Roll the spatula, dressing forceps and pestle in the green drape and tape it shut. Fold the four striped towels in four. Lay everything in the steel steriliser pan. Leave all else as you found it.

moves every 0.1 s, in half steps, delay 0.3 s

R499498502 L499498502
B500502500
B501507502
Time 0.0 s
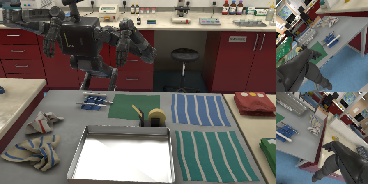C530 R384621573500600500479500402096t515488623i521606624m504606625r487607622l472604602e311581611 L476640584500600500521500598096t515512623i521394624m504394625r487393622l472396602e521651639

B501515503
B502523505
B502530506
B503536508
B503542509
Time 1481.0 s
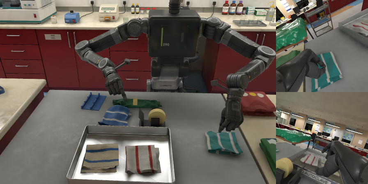C530 R488638475544569443498437422037t515511624i515582625m506544574r490540566l479539559e423623586 L594664449474597501502500600000t513461623i519451625m506457569r490459561l478460555e662613531

R496526523493496496500 L506516494i500498500
R498518515495498497500 L505510496i500498500
R499510509 Li500498500
Li500498500
Li500498500
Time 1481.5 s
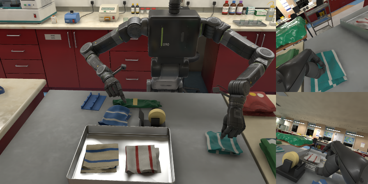C530 R486645483551561439499430428037t515511624i515582625m506544574r490540566l479539559e427631599 L596671446474597501502500600000t513461623i519451625m506457569r490459561l478460555e661615530

Li500498500
Li500498500
Li500498500
Li500498500
R504498500 L502498501i500498500
Li500498500
R503498499 Li500498500
Li500498500
Li500498500
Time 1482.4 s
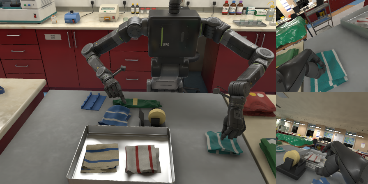C530 R486647484551560439498430429037t515511624i515582625m506544574r490540566l479539559e428633601 L596671446474597501502500600000t513461623i519451625m506457569r490459561l478460555e660615530

Li500498500
L501502498i500498500
L501508498i500498500
L499510497i500498500
L499510497i500498500
Li500498500
Li500498500
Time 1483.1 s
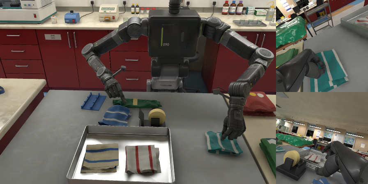C530 R486647484551560439498430429037t515511624i515582625m506544574r490540566l479539559e428633600 L596672446474597501502500600000t513461623i519451625m506457569r490459561l478460555e660615530

Lt501492498i501504497
Lt502486497i501509496m500499498r500499499l501499499
Lt502486497i501511495m500500497r500499498l501499498
L502500501t502487497m500500497r500499497
Li498512495m500500497l500500498
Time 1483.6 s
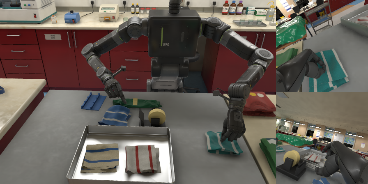C530 R486647484551560439498430429037t515511624i515582625m506544574r490540566l479539559e428633600 L596674445474597501502500600000t513459623i520450625m506457568r490459560l478460555e659616530

Lt503489497m500499498r500499498l500499498
L500498500m500499498r500499498
L499498502498502499500
L497500505498504499500i499511495
L496502511500506500500
